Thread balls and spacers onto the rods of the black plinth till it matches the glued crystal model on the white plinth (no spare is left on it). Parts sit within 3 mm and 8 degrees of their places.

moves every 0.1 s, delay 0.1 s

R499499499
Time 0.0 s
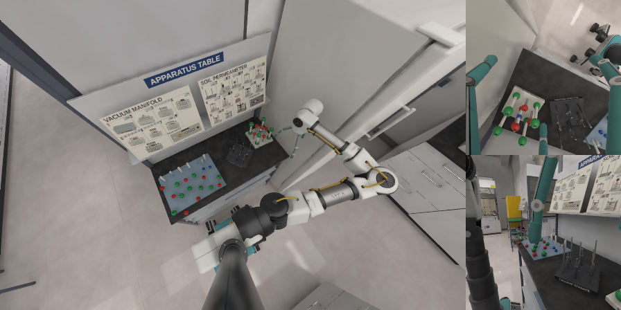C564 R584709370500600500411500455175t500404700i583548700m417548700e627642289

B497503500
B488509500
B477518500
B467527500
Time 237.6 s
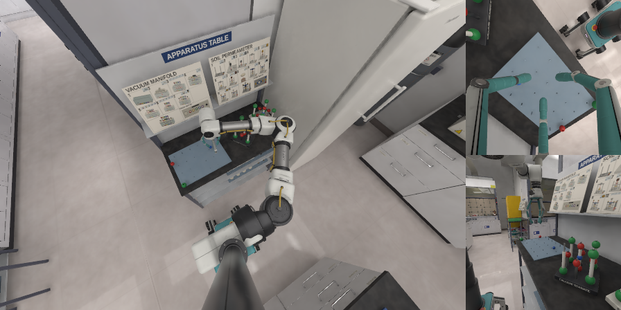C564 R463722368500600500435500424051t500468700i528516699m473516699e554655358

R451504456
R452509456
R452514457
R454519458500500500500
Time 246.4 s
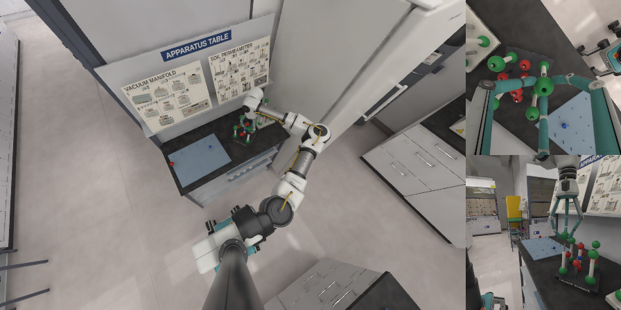C564 R525726409500600500435500424029t500480699i519511699m481512699e589651343

R500503498500500501500
R501509499499500502500
R501512499499500502500
R501511499499500502500
R499510498
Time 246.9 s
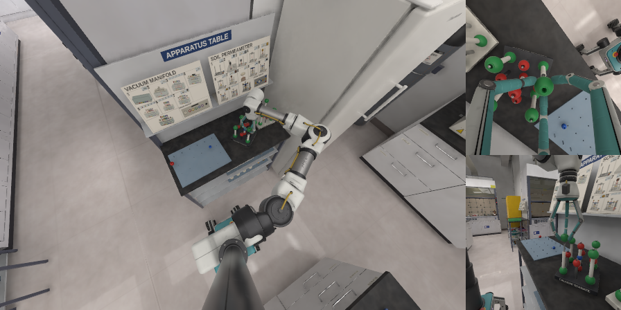C564 R525729409498600499435498424029t500480699i519511699m481512699e589652343

R499511498e499502500
R499515498i489494497m510492497e499502501
R499519499
R499518498
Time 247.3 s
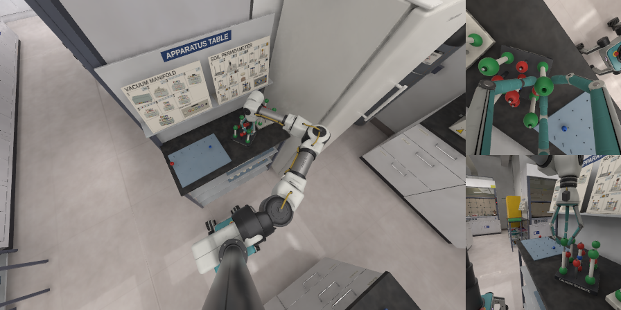C564 R525735409497600498435497424029t500480699i519511699m481511699e589653343

R500514498
hold
hold
hold
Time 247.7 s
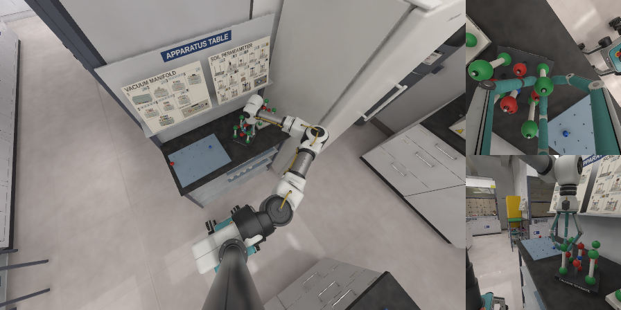C564 R525740409497600498435497424029t500480699i518511699m481511699e589654343

Rt500506499i493495498m508495497
R499498499t500502499i498498499m503498499
R499497499t500499500i501500500m499500500
R499495499t500499500i501501500m499501500
R499489498t500499500i501501500m498501500
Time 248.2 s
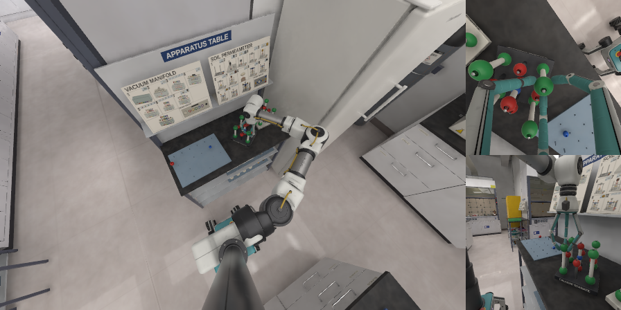C564 R525740409497600498435497424032t500479699i520512699m480512699e589654343

R500481498t500498500i502501500m498501500
R500470498t500494500i505503500m495503500
R502462497t500488500i510505500m491505500
R507456494500500499500t500484500i513507500m487507500
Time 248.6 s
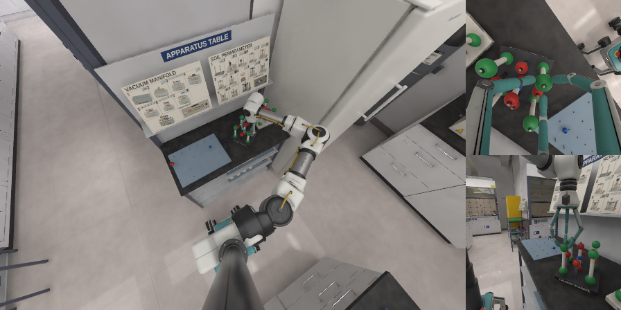C564 R525735409497600499435497424038t500476699i522513699m477513699e590653343

R514454492t500485500i513507500m488507500
R520456489
R524462488501500498500e516491487
R521471488e514492488
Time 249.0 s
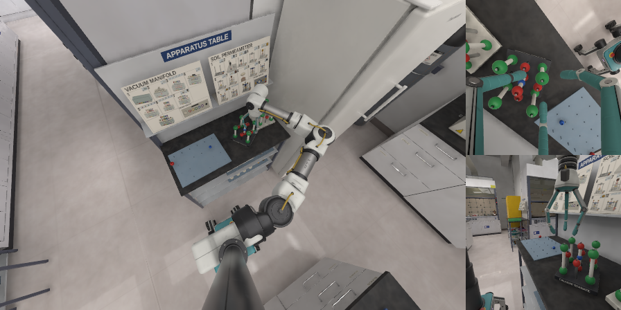C564 R531718407498600499435498424073t500457699i537521699m463521699e595649339

R517481490
R509489494500500499500
R504495497
hold
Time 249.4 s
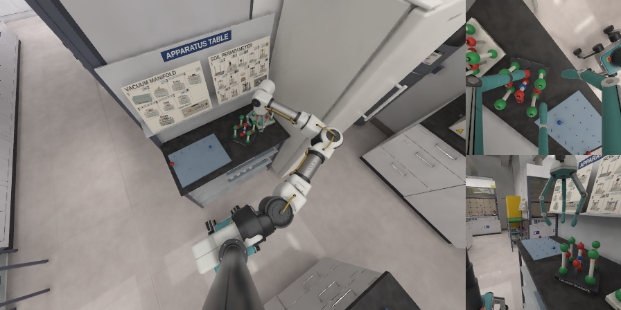C564 R536711405499600500435500424074t500457699i538522699m462522699e598647336

hold
hold
hold
hold
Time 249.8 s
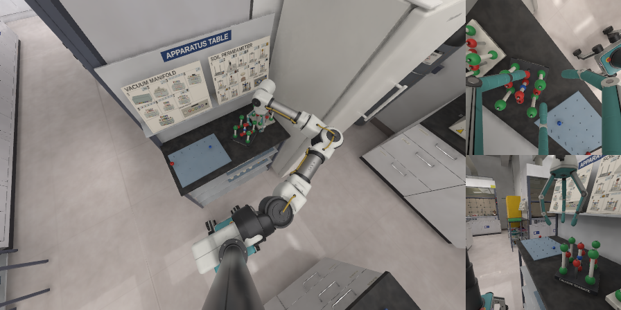C564 R536711405500600500435500424074t500457699i538522699m462522699e598647336

hold
hold
hold
hold
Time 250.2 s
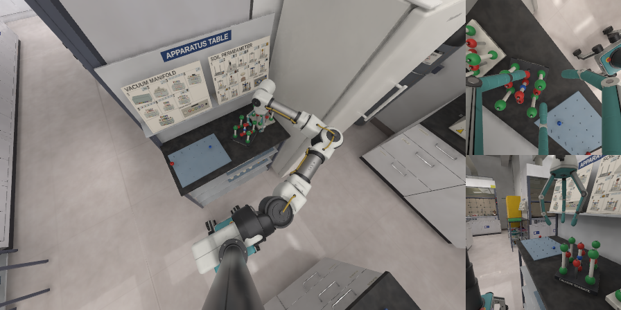C564 R536711405500600500435500424074t500457699i538522699m462522699e598647336

hold
hold
hold
hold
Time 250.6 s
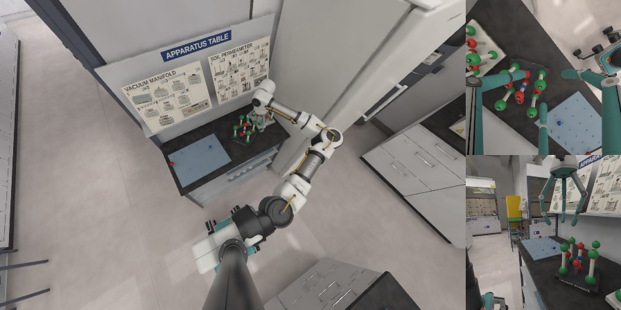C564 R536711405500600500435500424074t500457699i538522699m462522699e598647336

done
